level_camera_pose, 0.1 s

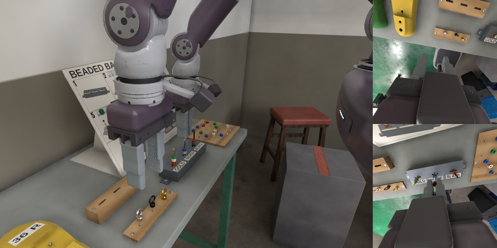R -3 290 613, -1 100 1, 46 0 89, 11. L -63 230 336, -1 100 0, 46 0 89, 40. Base. Camera 389, 0 40 92, 100 -1 0
R499573403499600501546500589011 L484558334499600500546500589040 B500500500

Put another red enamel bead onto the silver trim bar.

R499573403499600501546500589000
